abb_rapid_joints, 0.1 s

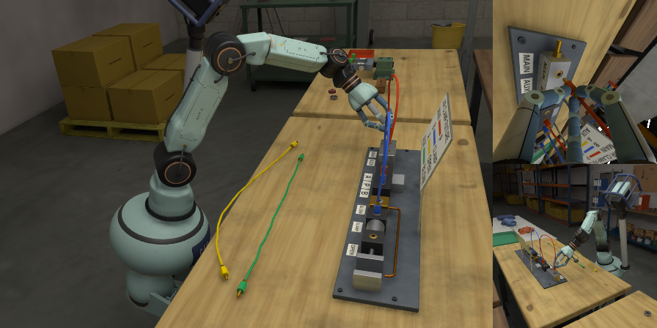R joints -36 12 86 -56 50 78, 597 222 116, 68 -19 -71, 68 -19 71, 9, tips 0 -15 147, 11 4 146, -10 4 146. Torso joints 59. Base. Camera 639 -1170 706, -30 84 -46, 95 30 -8
MoveAbsJ [-35.5,12.3,86.5,-55.7,50.3,77.9], vmax, fine, tool0;
g_MoveTo 8.9;
Set_thumb [0.0,-15.4,146.5];
Set_index [10.8,3.9,145.7];
Set_middle [-9.7,3.9,145.9];
Set_torso [59.5];
Set_base [0.0,0.0,0.0];

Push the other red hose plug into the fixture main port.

MoveAbsJ [-35.5,12.3,86.5,-55.6,50.3,77.8], vmax, fine, tool0;
g_MoveTo 0.0;
Set_thumb [0.0,-15.5,146.6];
Set_index [1.5,3.3,141.7];
Set_middle [-0.5,3.3,141.8];
Set_base [0.2,0.0,0.0];
